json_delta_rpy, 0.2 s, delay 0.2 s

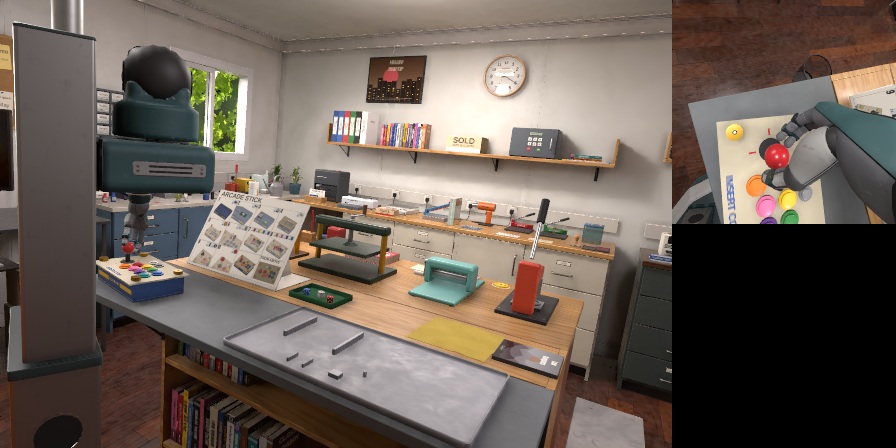R 127 587 108, -35 -49 -80, 46 66 -60, 45, tips 15 17 125, 24 77 126, 7 77 125. Base. Camera -138 -836 452, 58 80 -16, 82 -57 9

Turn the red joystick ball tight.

{"arm": {"position": {"x": -1.9, "y": -0.1, "z": 0.0}, "rotation": {"roll": -0.2, "pitch": -0.1, "yaw": 24.1}}}
